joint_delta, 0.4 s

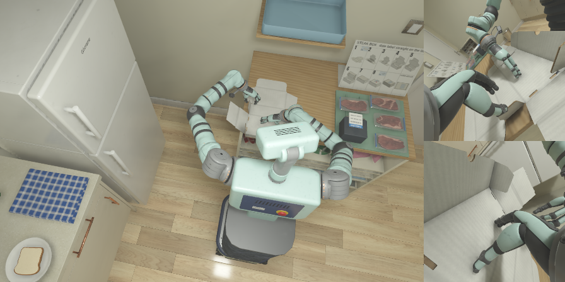R joints 54 33 -52 95 88 -70 -14, 472 -4 893, 18 2 -98, 3 100 2, 81, tips 12 -11 102, 18 89 104, 4 90 106. L joints 67 46 -51 73 133 -86 -35, 542 126 977, -1 -8 -100, 3 100 -8, 34, tips 13 -16 105, 18 -62 105, 4 -63 105. Torso joints 280. Base. Camera -345 170 2250, 43 9 -90, 18 -98 -1

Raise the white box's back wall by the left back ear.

R503498494494498494505500t501501502i500500500m500496501 L456474505474462533446501t500500500i500499500m499500500 B500500500
